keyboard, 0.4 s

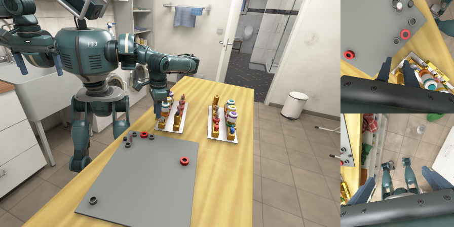R -453 232 622, 0 100 0, -100 0 -9, 110. L -32 387 627, 0 100 1, -29 -1 96, 27. Base. Camera 1383, 3 52 85, 100 -6 0

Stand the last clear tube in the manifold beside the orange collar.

L> a77 f17 s39
